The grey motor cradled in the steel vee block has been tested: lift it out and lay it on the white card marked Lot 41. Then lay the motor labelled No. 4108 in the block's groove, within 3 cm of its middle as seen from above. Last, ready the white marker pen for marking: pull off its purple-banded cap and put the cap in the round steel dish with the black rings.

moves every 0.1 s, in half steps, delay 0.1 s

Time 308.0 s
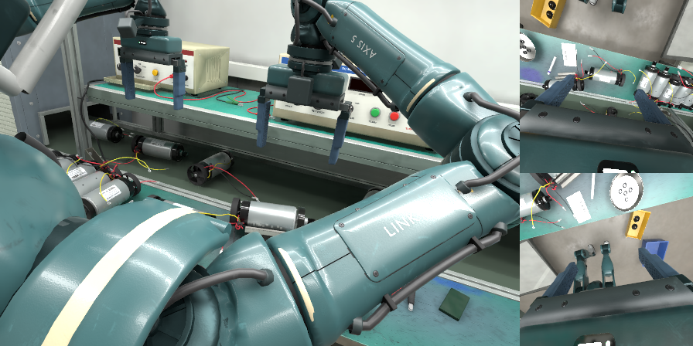C524 R520546376500600500593500463110e559525321 L452543420500600500407500538110e382513403

hold
R503506512503506501500 L506506504499492498500
R509518529506516504500e500494496 L514516511498480495500e503492497
R518532553508526507500e499486492 L525528522497466493500e505494498
R525542574513536509500e498494501 L536538530495454489500e513508505
R529548588516544510500e500512513 L543546536493444485500e516520510
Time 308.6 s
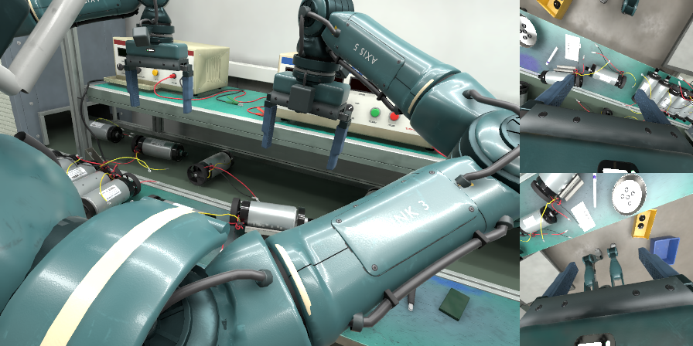C524 R523551385497600505586506450110e559524321 L456548424505600498402505519110e383513403

R531552593517548512500e498524521 L545550541493440485500e516524510
R532556595519550513500e498528525 L545550541493438485500e517528512
R533554597519548513500e496536530 L546548538493440485500e517532514
R533554597518548511500 L547548540495440485500
R533554597518550511500 L546550543495438485500
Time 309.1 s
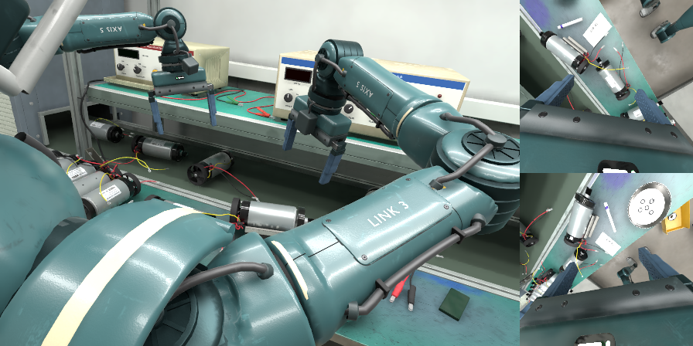C524 R531565411491597523555525420110e558530327 L468561434519598498409517463110e388520406

R535554596518550511500 L546550543493438484500
R535554596518548511500 L545548541493440484500
R534554594518548511500 L543550542493438485500
R532550589518546511500 L544548544495438485500
R526540572515538509500 L543546542495440485500
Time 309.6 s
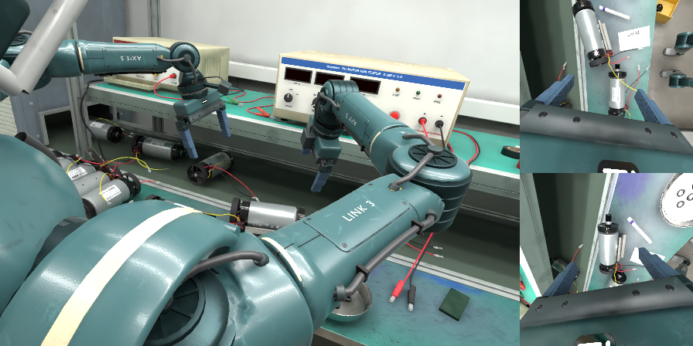C524 R541581439495590543506543410110e551540341 L482576447532594509454524414110e397528408

R520528553511526506500 L540544539494444487500
R512516532508516503500 L532536532495454489500
L524526524498466490500
L513514514499480494500
R500500500 L504506505
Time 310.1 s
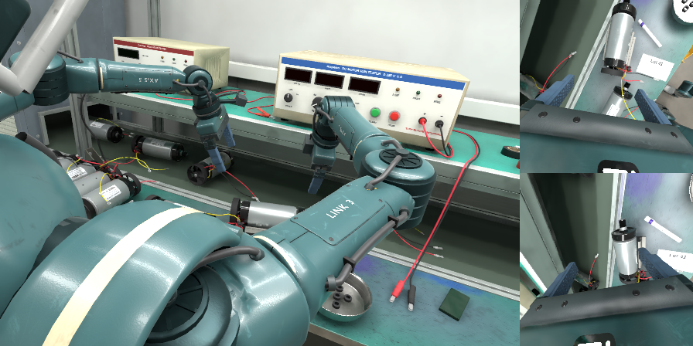C524 R543585447499588548493548413110e548543345 L489585455536592518492522403110e404533408

hold
hold
hold
R500504500 L500502500
R500514500e500512500 L500514500e504508498
R500530500e500528500 L500530500e503524497
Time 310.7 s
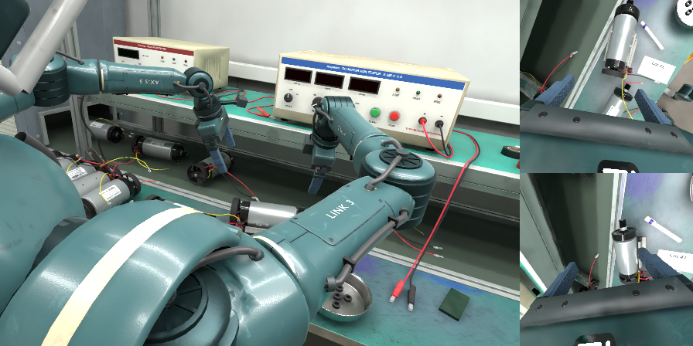C524 R544585447499587548493548413110e548543345 L489585455536591518492523403110e403533408

R500542500e500542500 L501542502e502542499
R500550500e502548499 L500552500e501548502
R500552500e502546499 L500552500e501548502
R500550500e502546499 L500550500e500546500
R500546500e502544499 L500546500e500544500
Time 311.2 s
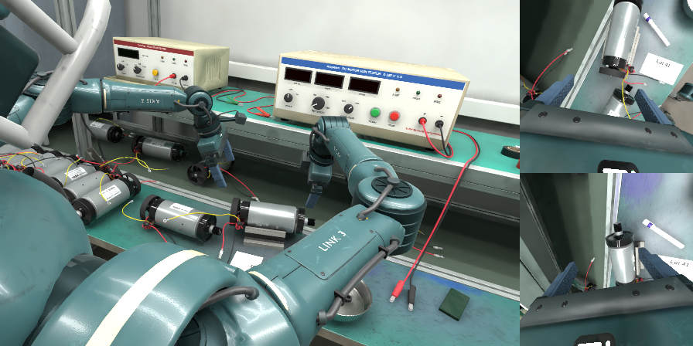C524 R544597447499587549493548413110e548554345 L489597455536592518492523403110e404544408

R500542500e500542500 L500540500e500542500
R500542500e500542500 L500540500e500542500
R500540500e500540500 L500540500e500540500
R500538500e500540500 L500540500e500540500
R500536500e500538500 L500538500e500538500
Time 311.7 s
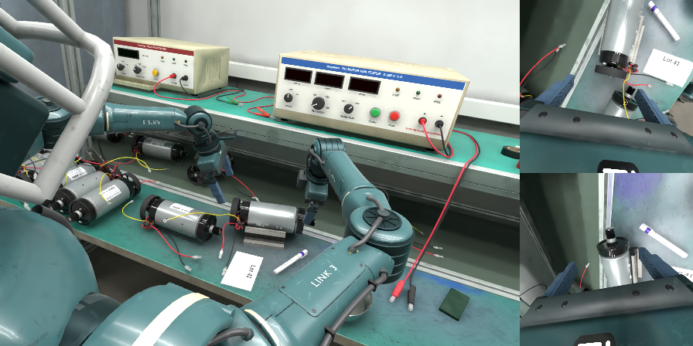C524 R544609447499587548493548413110e548565345 L489609455536591518492523403110e404555408

R500530500e500534500 L500530500e502534499
R500518500e500524500 L500516500e501524497
hold
hold
hold
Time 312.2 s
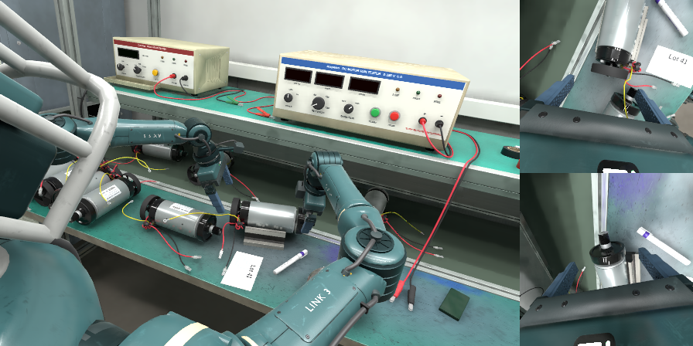C524 R544615447499587548493548413110e548572345 L489615455536591518492523403110e404562408

hold
hold
R496512506498502501497 L504516498
R492526512496502502492 L511532499498500501495
R490540518494502501500 L518548501496502502500
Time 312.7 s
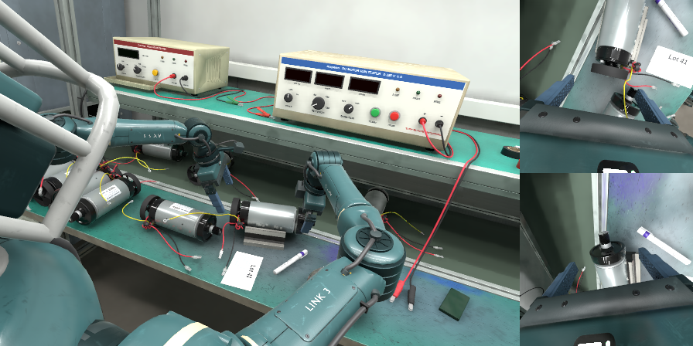C524 R543615447499588548493548413109e548573346 L490616455536591518492523403110e404563408

R492546521494502501500 L521552502498502501496
R494544520 L519550502
R498536519500502500496 L516542506500500500500
R500528515 L513534505
R501524511 L511526504
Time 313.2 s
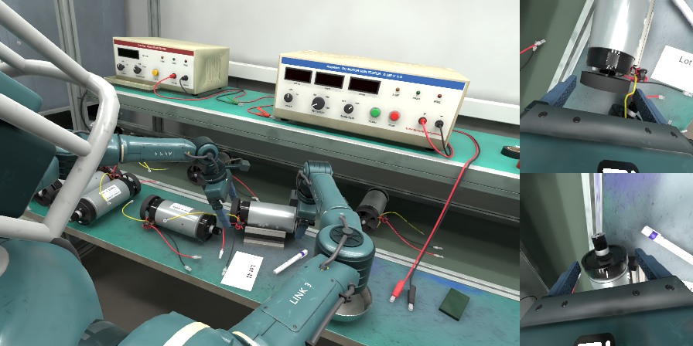C524 R542627453499589545491545411098e540579353 L495630456535592516491521403102e412572407

R501514506 L506514504
L503504501
hold
R500500500500500500460 L498500501500500500460
R500500500500500500460 L498500501500500500460
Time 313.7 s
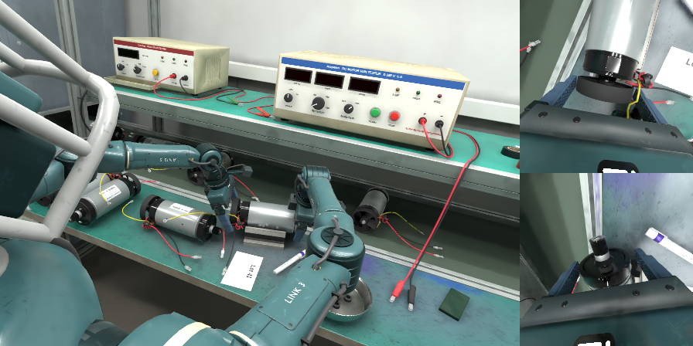C524 R542630454499589545491545411098e539580354 L496633456536592516491521403102e413574407

R500500500500500500460 L500500500500500500460
R500500500500500500460 L500500500500500500460
R498504496500500500490 L500502496500500500490
R498504496500500500490 L500502496500500500490
R498504496498500501490 L500502496498502501490
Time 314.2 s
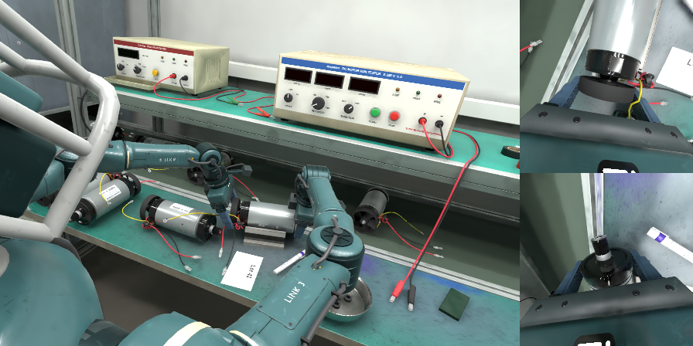C524 R542629454499589546491545411081e539580354 L496632457536592517491521403086e413573407

hold
hold
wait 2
R498496496 L500494496
R498488496 L500486496
R498480496 L500478496
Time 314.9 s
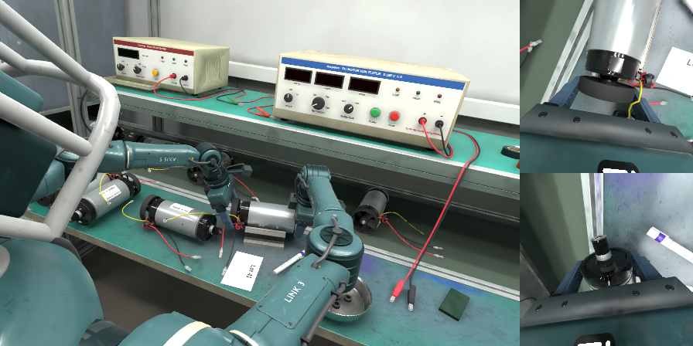C524 R542629454499589545491545411081e538580354 L496632457536592516491521403085e413573407

R499470498 L500468496
R499456498 L500456496
R499444498 L501446497
R499446498 L497440499
R498450496 L497452497
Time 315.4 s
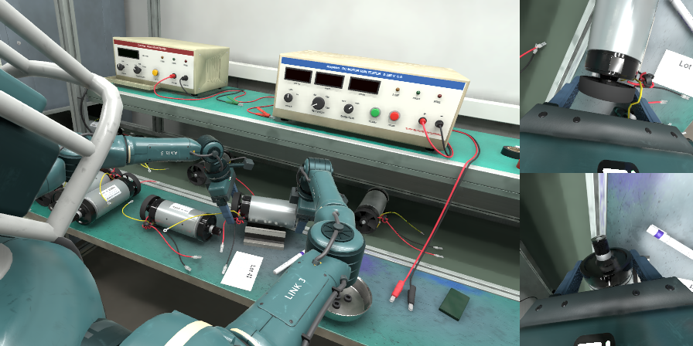C524 R542624454499590544490544411081e538577354 L496627457535593515491519402085e414571407

R498462496
L497482497
L497490497
hold
hold
